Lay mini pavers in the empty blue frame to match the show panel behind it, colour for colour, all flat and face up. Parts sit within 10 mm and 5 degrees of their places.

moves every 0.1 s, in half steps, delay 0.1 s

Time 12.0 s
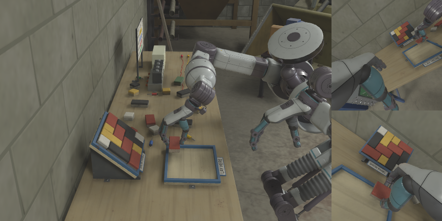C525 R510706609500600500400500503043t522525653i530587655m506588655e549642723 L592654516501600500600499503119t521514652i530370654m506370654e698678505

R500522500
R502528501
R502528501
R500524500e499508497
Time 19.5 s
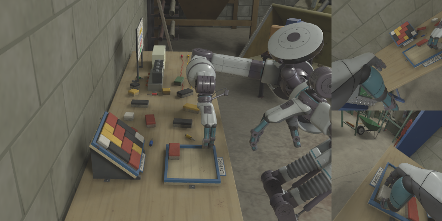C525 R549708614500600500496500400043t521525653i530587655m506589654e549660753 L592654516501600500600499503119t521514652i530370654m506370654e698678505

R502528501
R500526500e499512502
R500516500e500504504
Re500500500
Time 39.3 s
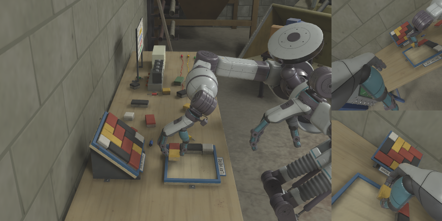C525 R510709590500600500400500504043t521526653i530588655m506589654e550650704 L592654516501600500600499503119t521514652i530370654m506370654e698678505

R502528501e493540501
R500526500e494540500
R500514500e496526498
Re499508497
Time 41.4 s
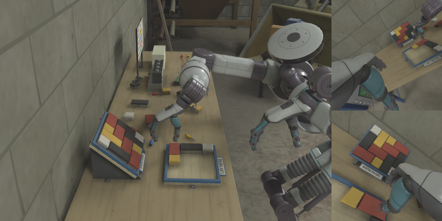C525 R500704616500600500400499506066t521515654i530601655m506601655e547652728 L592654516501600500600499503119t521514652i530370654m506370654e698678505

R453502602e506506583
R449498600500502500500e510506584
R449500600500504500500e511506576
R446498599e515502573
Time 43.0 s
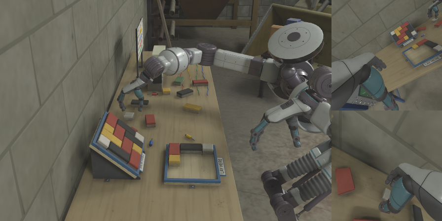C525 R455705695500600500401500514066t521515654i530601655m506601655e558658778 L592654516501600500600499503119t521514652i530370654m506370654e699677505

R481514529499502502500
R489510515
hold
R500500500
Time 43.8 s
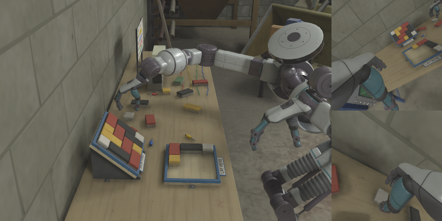C525 R451708702500600500401500515065t521516654i530601655m506601655e559661780 L592654516501600500600499503119t521514652i530370654m506370654e698677505

R502546501t500505500i500495500m500495500
R500542500t500504500i500495500m500495500e499516502
R500528500t500504500i500494500m500495500e498508499
R500512500t500504500i500494500m500495500e500502500
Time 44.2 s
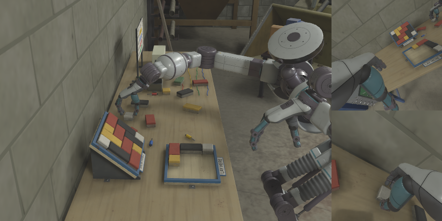C525 R451716702500600500401500515051t522523654i530594655m506595655e558664781 L592654516501600500600499503119t521514652i530370654m506370654e698678505

Rt500504500i500494500m500495500
Rt500500499i500499500m500495500
R500502500t500508498i500495499m500498499
Rt501517497i500490498m500497499
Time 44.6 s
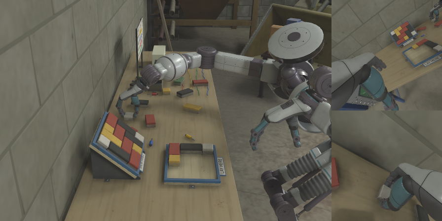C525 R451718702500600500401500515045t522524654i530590655m506590655e559665781 L592654516501600500600499503119t521514652i530370654m506370654e699677505

Rt501524495i500486497m500495498
Rt502522495
R500498500t502522495i500485497m500493498
R500488500
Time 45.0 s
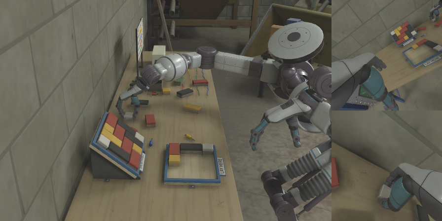C525 R451718702500600500401499515043t521527653i530589655m506590654e558665781 L592654516501600500600499503119t521514652i530370654m506370654e699677505

R500472500
R501450498500498500500
R506434492500496500500
R520434467500488500500e500464494
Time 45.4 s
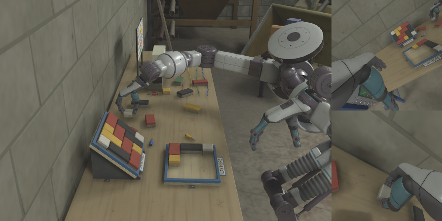C525 R451711702500600500401500514043t521526653i530589655m506590654e559663781 L592654516501600500600499503119t521514652i530370654m506370654e699677505

R536444441501478498500
R549464419501470498500
R558484409500466500500
R560498404500464500500e493502486
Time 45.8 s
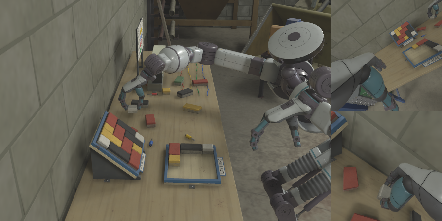C525 R459701689500600501400500497043t521526653i530589655m506590654e558657779 L592654516501600500600499503119t521514652i530370654m506370654e699677505

R560500404500462500500e491500481
R561500402499462497500e489500476
R563498403499464497500e487504473
R561500402498464499500e485504468
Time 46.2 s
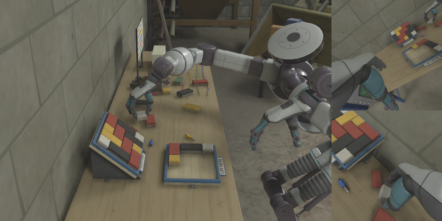C525 R471701669500600501404500471043t521526653i530589655m506590654e557658775 L592654516501600500600499503119t521514652i530370654m506370654e698678505

R559498401498462499500e486504466
R556498402498462499500e485502459
R555498400498464499500e482506451
R552502398500464500500e480508444
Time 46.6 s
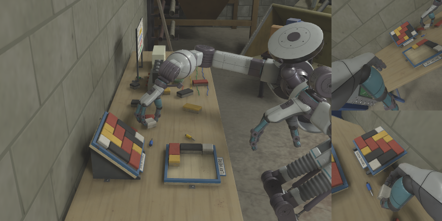C525 R483701649500600500415500447043t521526653i530589655m506590654e554658768 L592654516501600500600499503119t521514652i530370654m506370654e698677505

R548502396501462498500e481508438
R542496394498462499500e481506431
R540498393498464499500e482508425
R539502393500464500500e482514419
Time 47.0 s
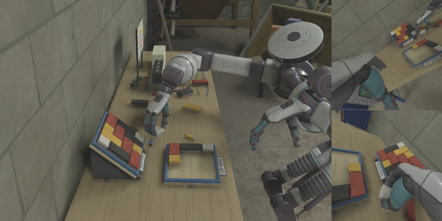C525 R493701627500600500432500426043t521526653i530589655m506590654e550659755 L592654516501600500600499503119t521514652i530370654m506370654e699677505

R535500391500464500500e485512416
R532502392498464499500e488514410
R530498391498464499500e492514406
R530498391500464500500e496516396
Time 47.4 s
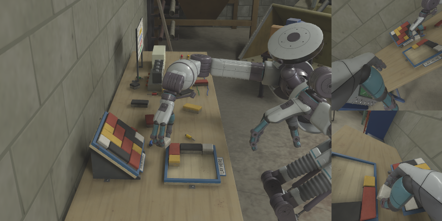C525 R500702604500600500454501411043t521526653i530589655m506590654e546662737 L592654516501600500600499503119t521514652i530370654m506370654e698678505

R531500389500464500500e501516394
R530502391500464500500e506510392
R530506398500466500500e512488399
R525506411497470501500e515468413
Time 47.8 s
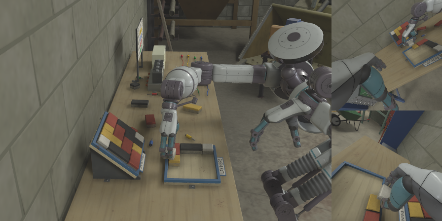C525 R506702582501600501479501402043t521526653i530589655m506590654e546665715 L592654516501600500600499503119t521514652i530370654m506370654e698677505

R520506426497476501500e515476422
R514508447499482502500e513498438
R511510463500488500500e511506459
R503508482500494500500
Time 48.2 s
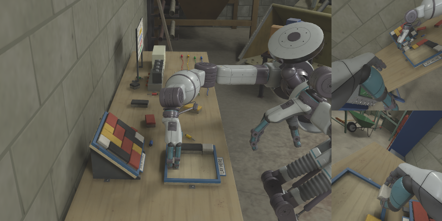C525 R510704568500600501495501400043t521526653i530589655m506590654e550661698 L592654516501600500600499503119t521514652i530370654m506370654e698677505

R500500494497498501500
hold
R501498503
R502500501
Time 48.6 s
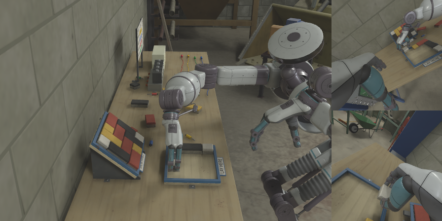C525 R511705566500600500497500400043t521526653i530589655m506590654e550662696 L592654516501600500600499503119t521514652i530370654m506370654e698677505

R500506500
R498510499
R499514502t503521496i499485496m501492498
R499516502
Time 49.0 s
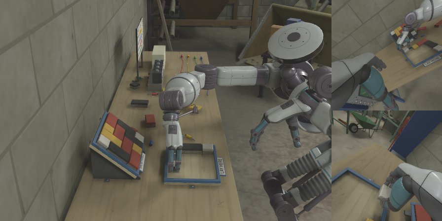C525 R510706566500600500497500400043t521526653i530589655m506590654e550663696 L592654516501600500600499503119t521514652i530370654m506370654e698677505

R499522502
R500528500
R501532498
R501528498
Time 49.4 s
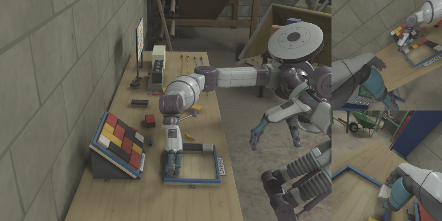C525 R510711566500600500497500400043t522526653i530588654m506589654e550666696 L592654516501600500600499503119t521514652i530370654m506370654e698677505

R500514500
hold
hold
R502500501
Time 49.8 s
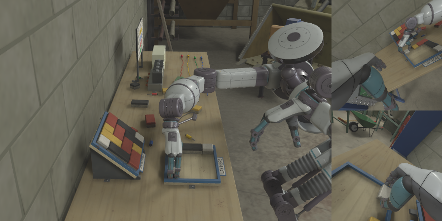C525 R510714566500600500497500400043t522526653i530588654m506589654e550668696 L592654516501600500600499503119t521514652i530370654m506370654e698677505

Rt501517497i500489498m500495499
Rt500506499i500496499m500498499
R500498500t500499500i500501500m500501500
hold
R501494498i500501500m500501500
R501484498t500499500i500501500m500501500
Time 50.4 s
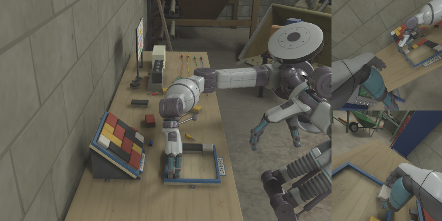C525 R510714566500600500497500400046t522523653i530590655m506590654e550668697 L592654516501600500600499503119t521514652i530370654m506370654e698677505

R499474502t500498500i500503500m500503500e502480505
R498460514499504502500t500494500i500507500m500506500
R495450533500508500500t500492500i500509500m500509500
R490460565498516499500t499490500i500511500m500511500
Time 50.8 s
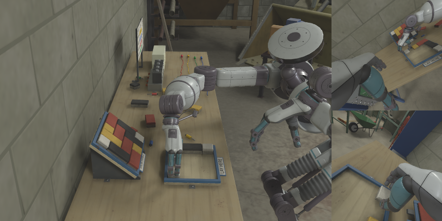C525 R510709567499600500496500400052t522521653i530593655m506593654e550664698 L592654516501600500600499503119t521514652i530370654m506370654e698677505

R484478595498524499500t499490500i500511500m500511500e483470603
R481492613500528500500t500489500i500511500m500511500e487468623
R481496618501530498500t500489500i500511500m500511500e495470621
R481500618501530498500t500489500i500511500m500511500e500480619
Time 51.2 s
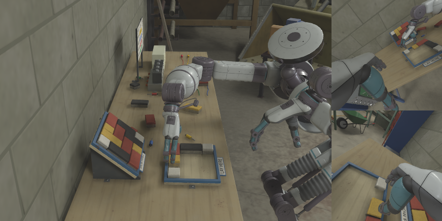C525 R508703584499600499481499402078t521509654i530607655m506607655e547658717 L592654516501600500600499503119t521514652i530370654m506370654e699677505

R482500616501530498500t500489500i500511500m500511500e507478613
R482500616501528498500t500489500i500508500m500511500e513476609
R482496616500528500500t500491500i500508500m500509500
R481502618501530498500
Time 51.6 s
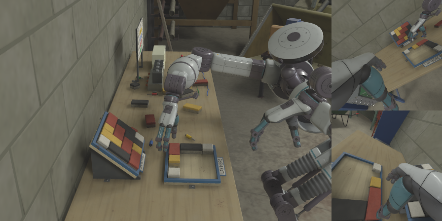C525 R504703608499600499460499408106t521494654i530621655m506621655e548653741 L592654516501600500600499503119t521514652i530370654m506370654e699677505

R479498617501530498500e524486597
R477500616503530499500e528482592
R475500615502530501500e531484587
R473500615500530500500e531490582
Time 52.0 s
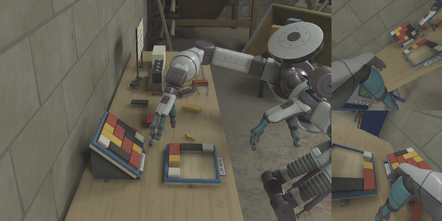C525 R500703633499600499441499419116t521490653i530626655m506626655e553650762 L592654516501600500600499503119t521514652i530370654m506370654e699677505

R472498614501530498500e534492579
R468500612501528498500e534496573
R464498611503528499500e533498566
R463502613503530499500e533502561
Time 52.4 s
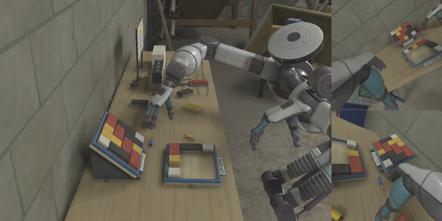C525 R494703656499600499425499434116t521490653i530626655m506626655e560649779 L592654516501600500600499503119t521514652i530370654m506370654e698677505

R462498612502530501500e535500560
R460500611500530500500e535500556
R458498610500530500500e535498551
R458500610502530501500e533500546
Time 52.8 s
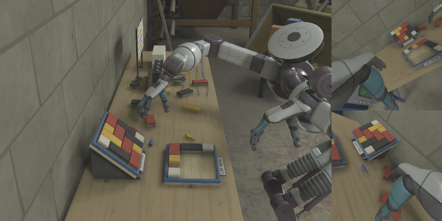C525 R486703679500600499413499451116t521490653i530626655m506626655e567649792 L592654516501600500600499503119t521514652i530370654m506370654e699677505

R460500611502530501500e532504544
R460500611502530501500e529502538
R460498611502530501500e530500537
R460500611500530500500e524502530
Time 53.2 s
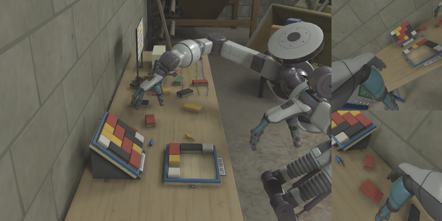C525 R478703703500600500404500471116t521490653i530626655m506626655e574650801 L592654516501600500600499503119t521514652i530370654m506370654e699677505

R460502611501530498500e526504531
R461502609502528501500e520504524
R463510604502528501500e517506520
R466514592502524501500e513510516
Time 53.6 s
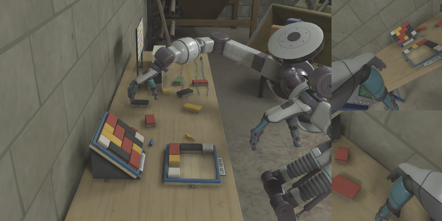C525 R469703725500600500400500492116t521490653i530626655m506626655e579651807 L592654516501600500600499503119t521514652i530370654m506370654e698677505

R470516576502520501500e512508514
R479520554502516501500e504508506
R486518538502510501500e506506507
R495512517
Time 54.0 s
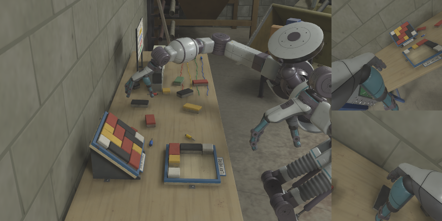C525 R463707743500600500400500508116t521490653i530626655m506626655e582653810 L592654516501600500600499503119t521514652i530370654m506370654e698677505

R498504506500502500500
R500500500
hold
hold
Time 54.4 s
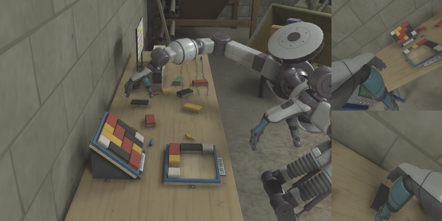C525 R463708744500600500400500509116t521490653i530626655m506626655e582653811 L592654516501600500600499503119t521514652i530370654m506370654e698677505

hold
hold
R498500499
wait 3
R502518501t500503501m500499500
R503536499t500506501i500497500m500496500
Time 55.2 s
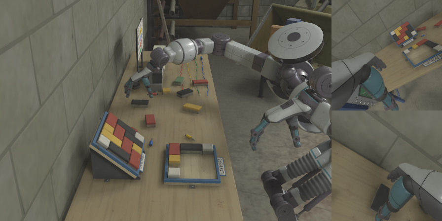C525 R462708744500600500400500509116t521490653i530626655m506626655e581654811 L592654516501600500600499503119t521514652i530370654m506370654e698677505

R501548498t500506500
R498540499i500497500m500495500
R500528500t500503500i500497500m500495500
R503514499t500504500i500496500m500495500
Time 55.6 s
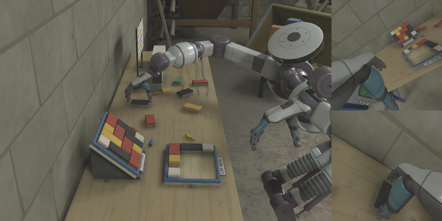C525 R462716744500600500400500509106t522496653i530623655m506622655e581657811 L592654516501600500600499503119t521514652i530370654m506370654e698677505

Rt500505500m500495500
R500500500i500497500m500495500
Rt500499500i500497500m500495500
Ri500497500m500501500
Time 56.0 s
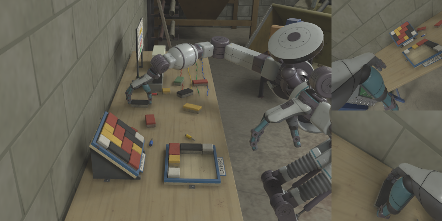C525 R463718744500600500400500509097t522500653i530618655m506616655e581658811 L592654516501600500600499503119t521514652i530370654m506370654e698677505

Ri500497500m500501500
Ri500497500
R500498500i500501500
R500486500t500509501i500497500m500497500e504488502
R500472500t500517501i500491501m500494500e503482499
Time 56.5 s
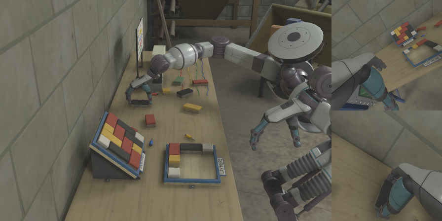C525 R463718744500600500400500509097t522498653i530615655m506616655e581658811 L592654516501600500600499503119t521514652i530370654m506370654e698677505

R502450496t500523501i500487501m500492500e503478499
R504438491t500516501m500495500e503474497
R518438467t501512499i500491499m500493499e500472494
R534448439500498500500t501510498i500491498m500492499e498472490
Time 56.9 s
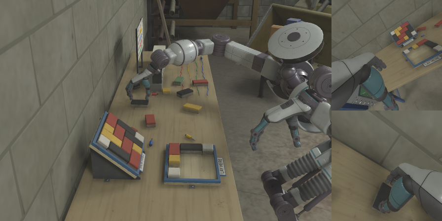C525 R463709743500600500400500509068t522518655i530604656m506609655e581653811 L592654516501600500600499503119t521514652i530370654m506370654e699677505

R547468414t500492499i500505499m500498500e488478482
R554486403t499491500i500505500m500498501e485480479
R555498400t499495500i500501500m500496501e480484474
R555500400500498500500t500504500i500495500e477486471
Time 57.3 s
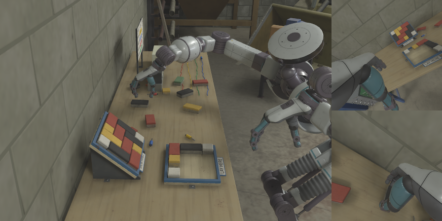C525 R473701725500600500400499508068t522516654i530603655m506604655e579648806 L592654516501600500600499503119t521514652i530370654m506370654e698677505

R555502400i500495500m500495500e473486465
R555502400t500505500i500495500m500495500e472486462
R555502400t500504500i500495500m500495500e470484457
R555500400501498498500i500495500m500494500e469484455
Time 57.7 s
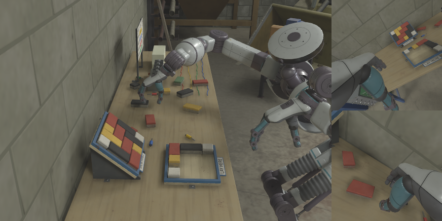C525 R483702707499600500400499508057t522521654i530598655m506598655e575645801 L592654516501600500600499503119t521514652i530370654m506370654e698678505

R555498400t500503500i500495500m500494500e467484449
R555500400t499504500i500495500m500494500e466482442
R555502400498498499500t499504500i500495500m500494500e466484440
R556502398t500505500i500495500m500494500e466486436
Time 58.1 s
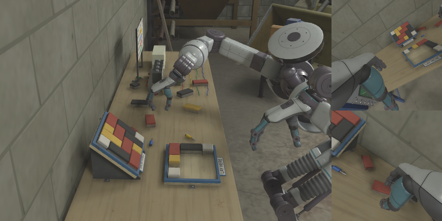C525 R495702686499600501400499507046t522525654i530591655m506590655e568642790 L592654516501600500600499503119t521514652i530370654m506370654e698677505

R555498400t500505500i500495500m500494500e467484430
R557500400501498498500t500505500i500495500m500494500e467482423
R555498400t500505500i500495500m500494500e469482420
R555500400t500505500i500495500m500494500e470484416
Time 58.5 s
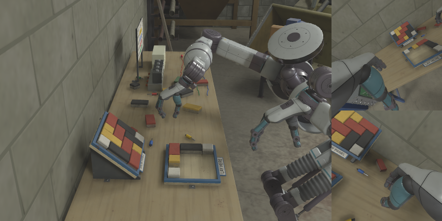C525 R506702666500600500400500506033t521530654i530585655m506583655e561639776 L592654516501600500600499503119t521514652i530370654m506370654e698678505

R555502400500498500500t500506500i500495500m500494500e472488412
R555500400t500506500i500495500m499494500e475488409
R556500398t500506500i500494500m499494500e479486406
R557502400498498499500t500506500i500494500m500494500e482492403
